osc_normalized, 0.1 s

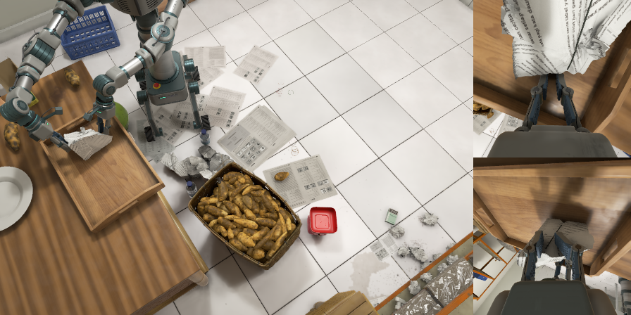R 721 -363 917, 28 39 -88, -84 -35 -42, 33. L 650 -238 858, 34 -36 -87, -66 -75 5, 15. Base. Camera 1437 172 2075, -41 8 -91, 21 98 -1

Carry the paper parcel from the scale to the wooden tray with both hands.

[0.004, -0.013, -0.007, 0.000, 0.000, 0.000, 0.34, -0.002, 0.002, -0.005, 0.000, 0.000, 0.000, 0.71, 0.000, 0.000, 0.000]
